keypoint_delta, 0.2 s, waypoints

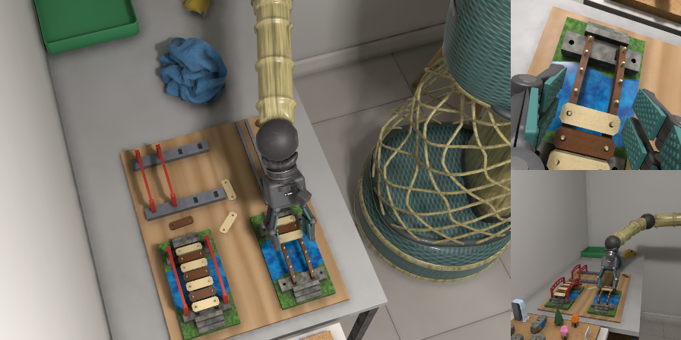R 101 1408 615, 16 82 -55, -95 -1 -30, 65. Camera 2299, 1 88 48, 100 -2 0

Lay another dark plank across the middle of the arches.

R497488500
